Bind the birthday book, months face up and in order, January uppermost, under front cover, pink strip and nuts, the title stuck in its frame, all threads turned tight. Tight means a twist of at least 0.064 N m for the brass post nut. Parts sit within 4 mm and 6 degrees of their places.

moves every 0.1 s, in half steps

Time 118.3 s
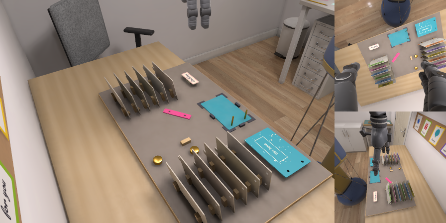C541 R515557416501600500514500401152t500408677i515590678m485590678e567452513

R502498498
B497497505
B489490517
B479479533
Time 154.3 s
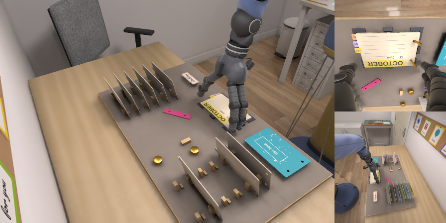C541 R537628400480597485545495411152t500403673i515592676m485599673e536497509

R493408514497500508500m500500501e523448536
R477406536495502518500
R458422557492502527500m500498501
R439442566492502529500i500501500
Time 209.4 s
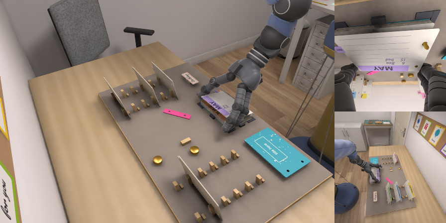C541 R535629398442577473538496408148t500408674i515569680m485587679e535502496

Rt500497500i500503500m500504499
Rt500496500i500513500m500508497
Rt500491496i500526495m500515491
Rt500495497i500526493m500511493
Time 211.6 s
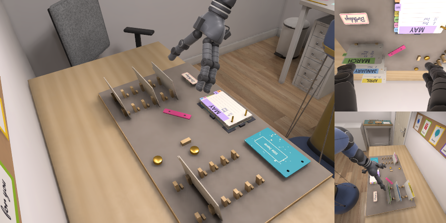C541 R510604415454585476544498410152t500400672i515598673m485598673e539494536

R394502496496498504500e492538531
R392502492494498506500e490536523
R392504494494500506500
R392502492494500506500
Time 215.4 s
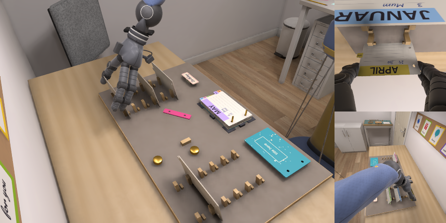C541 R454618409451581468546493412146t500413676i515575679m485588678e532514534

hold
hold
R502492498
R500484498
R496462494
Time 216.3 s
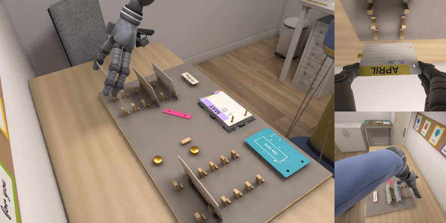C541 R451600407451581468547493412145t500414676i515575678m485588678e534506533

R520398496e514462503
R554422498e515466513
R588456499e515474519
R607480496e511482519
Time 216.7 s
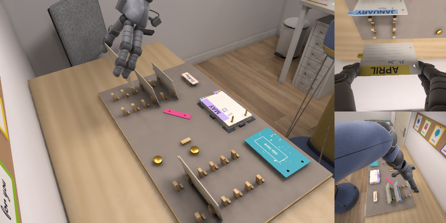C541 R461587407451581468546493412145t500414676i515575678m485588678e538498537

R613492495e509488517
R615500497e507490513
R615500497e507488511
R615500497e506488504
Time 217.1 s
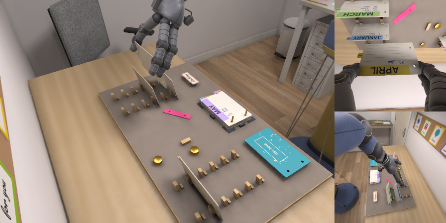C541 R487587407450581468546493412145t500414676i515575678m485588678e540494540

R615500497e506486500
R615502497e506482494
R615504497e505484488
R613514495502500496500e502486480
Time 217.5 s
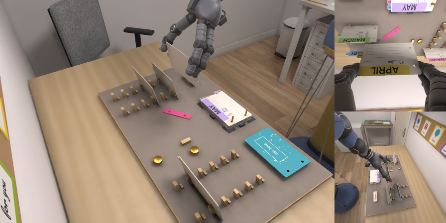C541 R510588407451581468546493412145t500414676i515575678m485588678e542490538

R613522495502500494500e502486472
R611530494502500494500e499488466
R609536496504498494500e497492460
R607538496505498492500e498492454
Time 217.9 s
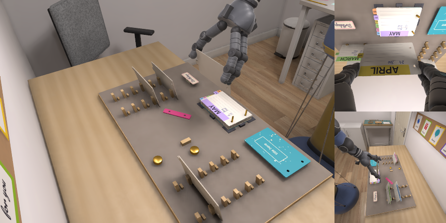C541 R532594406453583469547493412145t500414676i515575678m485588678e542486530

R607540496505500492500e496492450
R602542498505500492500e496496442
R589548495507498492500e492504441
R543554487509500489500e485524455
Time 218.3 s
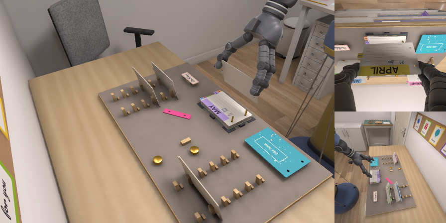C541 R551604406458586472547494412145t500414676i515575678m485588678e542484517

R494556479511500485500e480540470
R456552469515500483500e478542474
R443542462519500483500e481536464
R448544466519500483500e483538459
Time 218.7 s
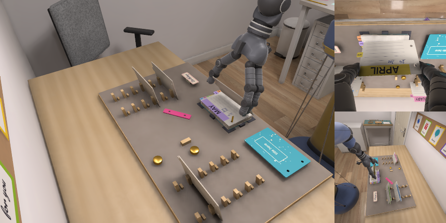C541 R543614400467592481546498411145t500414676i515575679m485588678e538491508

R460552477517502483500e485538459
R475548492513502487500
R486534501507500492500
R496518506502500496500
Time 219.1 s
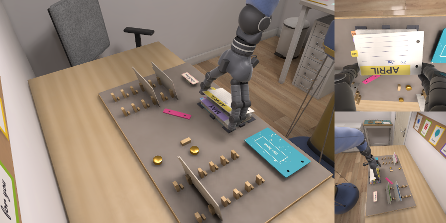C541 R537624398476597491545503411144t500415676i515575679m485588678e536497502

hold
R502498500
hold
hold
hold
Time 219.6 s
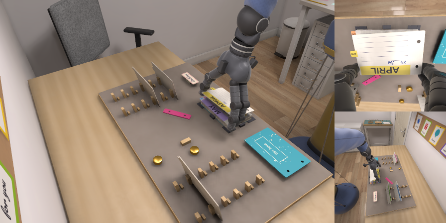C541 R537625398477597491545502411144t500415676i515574679m485588678e536498502

R502496498495500508500
R504496500491500515500
R504498502486502523500
R504498502484502527500
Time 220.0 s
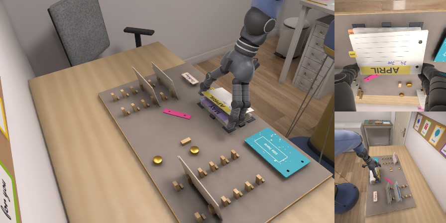C541 R536625398466593484544501410144t500415676i515574679m485588678e535498504

R504500502482502529500e500502498
R504500502482502531500
R504500504482504531500
R504502504484504529500
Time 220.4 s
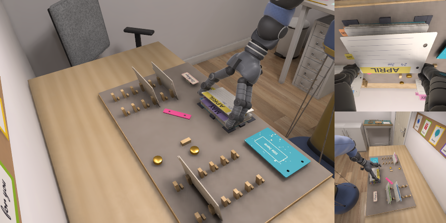C541 R536625399447581474542498409143t500415676i515574679m485588678e536498501

R504500502486502525500
R504500502488502521500
R504500502493502515500
R502500502495502510500
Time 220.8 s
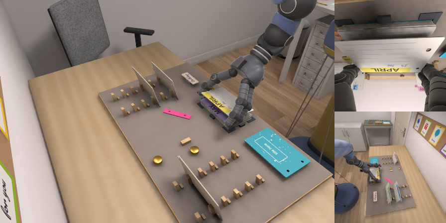C541 R536626400437571469541497409143t500415676i515574679m485588678e536499495

hold
hold
hold
R504500500498500504500
R504500502495500510500e501504482
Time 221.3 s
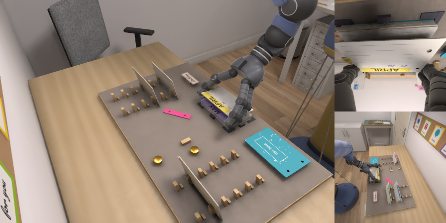C541 R536626400436569468541496409143t500415676i515574679m485588678e536499493

R504502502495500510500
R504502500497500508500
R502506500
R502506498
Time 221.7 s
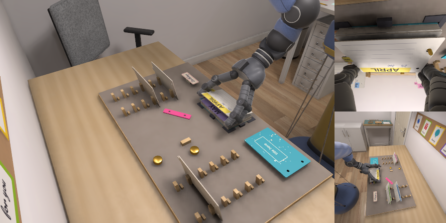C541 R536627400432565466541496409143t500415676i515574679m485588678e536500489

R502504498
R502504500
R502504500
R502504500
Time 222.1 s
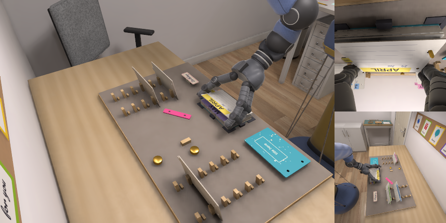C541 R536628400432565466541496409143t500415676i515574679m485588678e536501489

hold
hold
hold
Rt500502501i500496501
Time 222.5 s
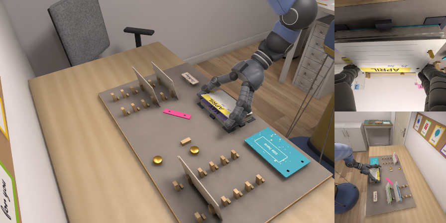C541 R536628400432565466541495409143t500415676i515574678m485588678e536501490

Rt500499500i500499500
R502502498t500498500i500501500m500502500
Rt500497500i500502501m500503500
Rt500496500i500503501m500504499
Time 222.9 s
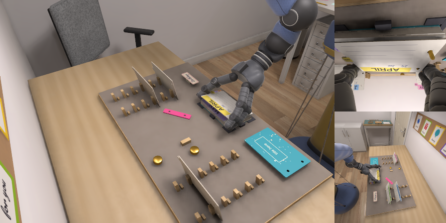C541 R536629400432565466541496409149t500413676i515578678m485590678e536501489

Rt500494500i500511501m500507497
Rt500489496i500520495m500513492
Rm500509495
Ri500509496m500503498
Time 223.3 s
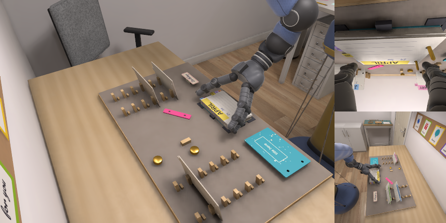C541 R536629400432565466541496409152t500402673i515595675m485600672e536501488

Ri500503498m500498501
hold
hold
hold
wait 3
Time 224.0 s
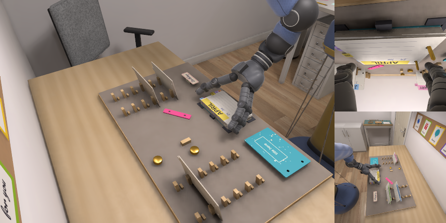C541 R536629400432565467541496409152t500400672i515598673m485599673e536501488

R504470500
R502440504500500498500
R489416517505500490500e509450597
R475414536511498483500e507454643
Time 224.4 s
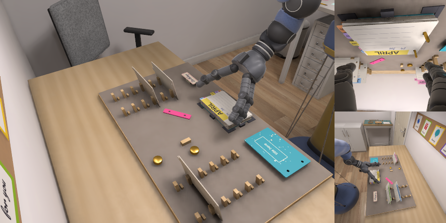C541 R535619402434567468541497409152t500400672i515598673m485599673e538494497

R460422551516496475500e507472669
R449440560516496471500e507494669
R435456565514496473500e508514659
R423466568510496479500e509528647
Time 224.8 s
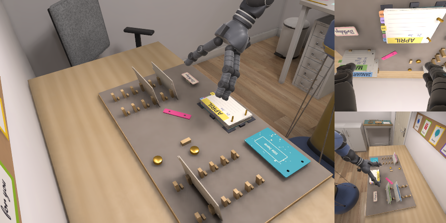C541 R524606414448581474543499410152t500400672i515598673m485599673e540490529

R413482568503496488500e508544637
R407494565496496498500e508554629
R405506563492496503500e511562621
R409508559489498507500e514562609
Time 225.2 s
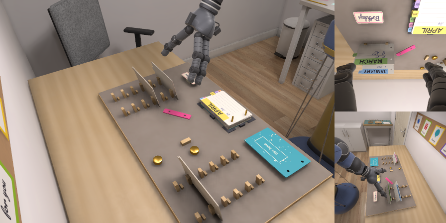C541 R505605427453583471547495412152t500400672i515598673m485599673e542500555

R430508545492498505500
R454502529494500506500
R477498512496500504500
hold
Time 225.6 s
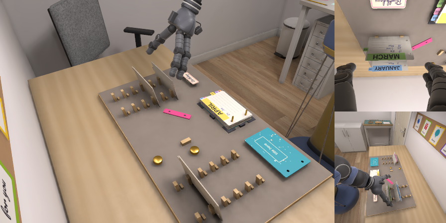C541 R493606434451580466547492412152t500400672i515598673m485599673e544507567

hold
hold
hold
R500512498t500508505i500493504m500494504
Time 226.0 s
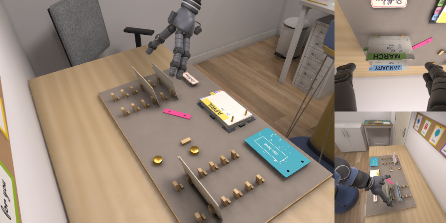C541 R493606434451580466547492412152t500400672i515598673m485599673e544507567

R498528496t500511505i500489505m500489505
R498538494t500504502i500501500m500501500
R498536494500500498500t500502501i500499500m500499500e491518491
R500532496t500497499i500496501m500495501e492514493
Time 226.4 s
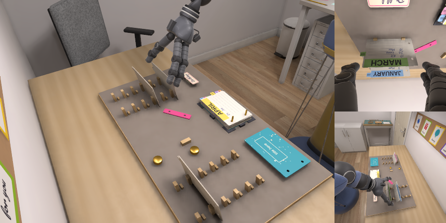C541 R492614433451581466547492412152t500407676i515594676m485595675e542511565

R500526496t500501501i500497502m500496502
R500514498t500504501i500496502m500498502
Rt500503502i500495502m500495502
Rt500508503i500490503m500489503
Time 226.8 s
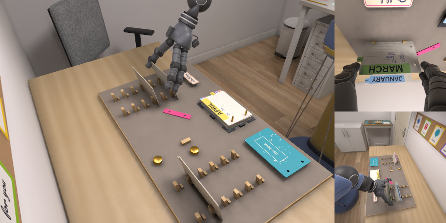C541 R492618433452581466547492412152t500410677i515589678m485591678e541512564

Rt500502501i500498501m500497501
Rt500495497i500502498m500499501
Ri500499499
Rt500494496
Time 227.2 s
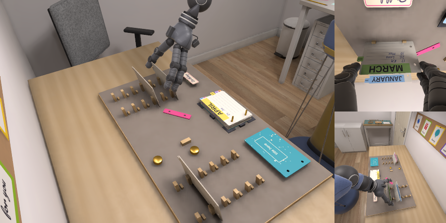C541 R492618433452581466547492412152t500408676i515585678m485585680e541512564

R504498500t500498499i500494501
Rt500501500i500494501
Rt500503501i500494501
Rt500502501i500495501
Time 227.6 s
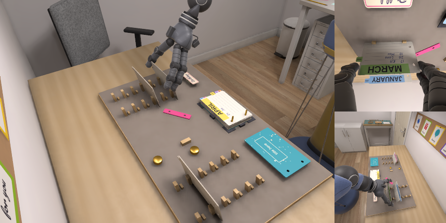C541 R492618433452581466547492412152t500408675i515579679m485585680e541512564

Rt500502500i500495500
Ri500496500
Ri500496500
Rt500502500i500494500
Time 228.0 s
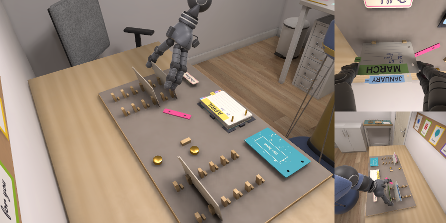C541 R492618433452581466547492412148t500409675i515575679m485585680e541512564

R502496498t500504501
hold
Ri500496501
hold
R502494498i500495501
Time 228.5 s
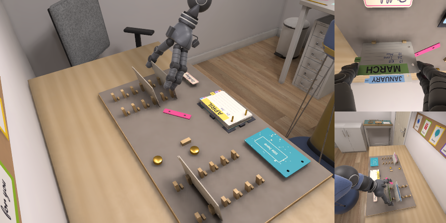C541 R492618433452581466547492412147t500410675i515574679m485585680e541512564

R502488498
R498470496
R494446494
R503428488e510466497
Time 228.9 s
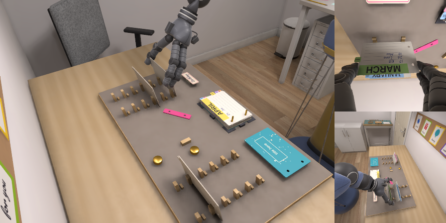C541 R491612432451581466547492412147t500410675i515574679m485585680e542510565

R522420478
R553436468502500500500
R583466460
R606490456e494466449
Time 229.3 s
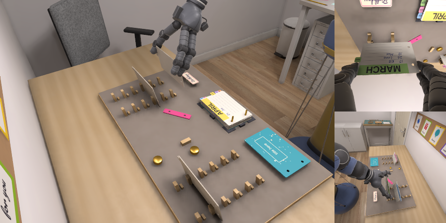C541 R500600426451581466547492412147t500410675i515574679m485585680e543501559

R612498454502500498500e493464439
R612500454502498496500e493466433
R612500454502498494500e494466427
R612500456503498492500e498464422
